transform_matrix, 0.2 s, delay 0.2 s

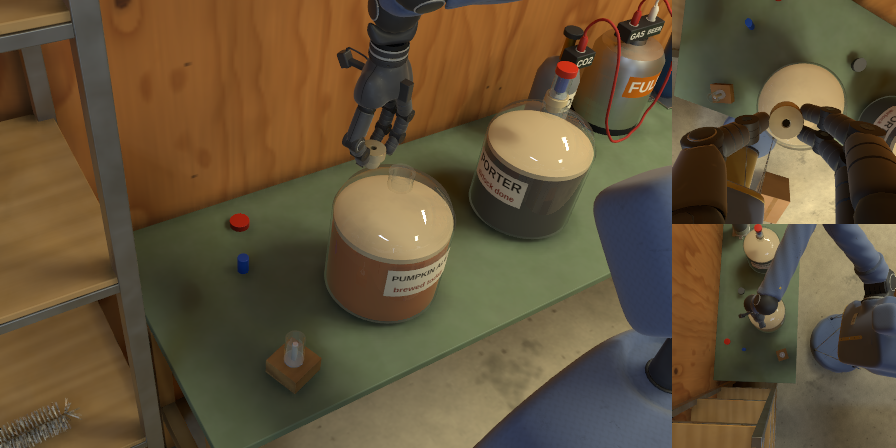R 657 19 1058, 1 -1 -100, 46 -89 1, 33, tips 0 -28 176, 15 28 178, -15 27 178. Camera -181 530 1844, 62 -34 -71, -40 -91 9
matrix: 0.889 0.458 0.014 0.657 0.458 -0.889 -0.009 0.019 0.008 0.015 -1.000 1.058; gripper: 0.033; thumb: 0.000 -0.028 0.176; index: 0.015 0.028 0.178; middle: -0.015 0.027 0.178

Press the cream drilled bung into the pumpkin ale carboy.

matrix: 0.887 0.462 0.012 0.653 0.462 -0.887 -0.018 -0.042 0.002 0.022 -1.000 1.089; gripper: 0.018; thumb: 0.000 -0.015 0.172; index: 0.015 0.017 0.175; middle: -0.015 0.018 0.175
